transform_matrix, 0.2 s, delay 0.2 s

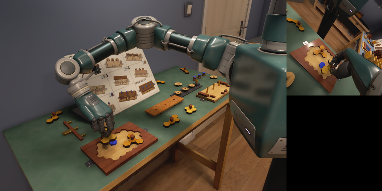R 485 -102 74, -1 -3 -100, -86 52 -1, 8, tips 15 34 124, 24 57 126, 6 57 125, -10 41 65, -22 39 58. Base. Camera 328 431 461, 4 -90 -44, -100 -3 -3
matrix: -0.515 -0.857 -0.007 0.485 -0.856 0.515 -0.033 -0.102 0.031 -0.011 -0.999 0.074; gripper: 0.008; thumb: 0.015 0.034 0.124; index: 0.024 0.057 0.126; middle: 0.006 0.057 0.125; ring: -0.010 0.041 0.065; little: -0.022 0.039 0.058
base: 0.000 0.000 0.000

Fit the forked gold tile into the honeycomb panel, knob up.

matrix: -0.515 -0.857 -0.006 0.485 -0.857 0.515 -0.032 -0.102 0.030 -0.011 -0.999 0.070; gripper: 0.005; thumb: 0.015 0.036 0.124; index: 0.024 0.056 0.126; middle: 0.006 0.056 0.125; little: -0.021 0.039 0.059
